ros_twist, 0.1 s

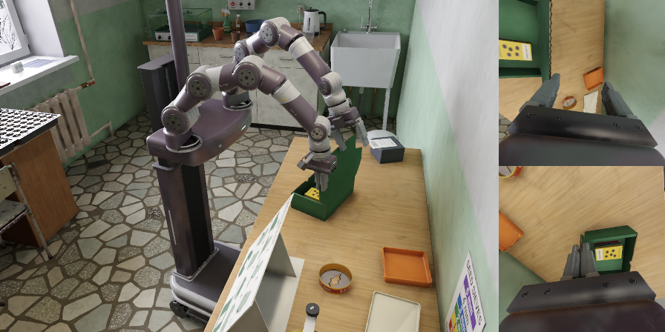R 538 -64 181, 7 6 -100, -99 15 -6, 6. L 603 52 299, 46 -7 -88, 87 -13 47, 79. Base. Camera 891 -1124 947, -44 73 -52, 87 49 -5

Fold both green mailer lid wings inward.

right_twist: {linear: {x: -0.004, y: 0.004, z: 0.001}, angular: {x: 0.00, y: 0.00, z: 0.00}}
right_gripper: {position: 0.000}
left_twist: {linear: {x: -0.024, y: -0.001, z: -0.017}, angular: {x: 0.08, y: 0.07, z: 0.00}}
left_gripper: {position: 0.079}
cmd_vel: {linear: {x: 0.000, y: 0.000}, angular: {z: 0.00}}
